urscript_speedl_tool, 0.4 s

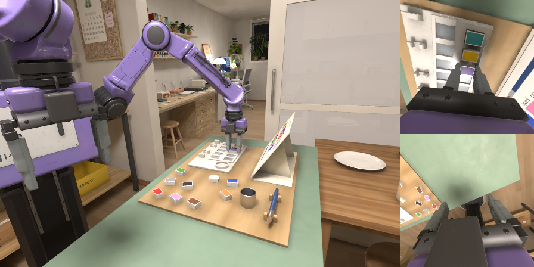R -209 141 300, 0 100 0, -68 0 -73, 94. L 119 332 797, 0 100 0, 90 0 -43, 31. Base. Camera 371, -2 31 95, 100 5 0

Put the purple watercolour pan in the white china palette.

speedl(in_tool([0.000, 0.000, 0.000, 0.00, 0.00, 0.00]), a=5) # right
rq_move(0) # right
speedl(in_tool([0.000, 0.001, 0.003, 0.00, 0.00, 0.00]), a=5) # left
rq_move(130) # left
set_base([0.000, 0.000, 0.000])
